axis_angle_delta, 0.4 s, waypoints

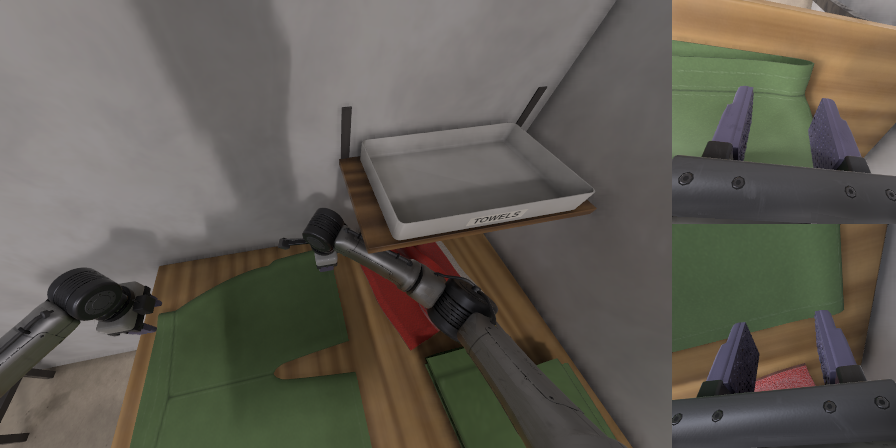R 572 -46 60, 14 0 -99, 99 0 14, 50. L 486 392 75, 6 0 -100, 100 0 6, 50. Base. Camera 233 -14 664, 59 -11 -80, -19 -98 0

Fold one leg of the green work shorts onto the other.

right position: 1.8 0.1 -1.2; rotation: -0.02 1.00 0.06 3.6; gripper: 4.7
left position: 0.3 -0.2 -1.7; rotation: -0.15 0.99 0.01 1.5
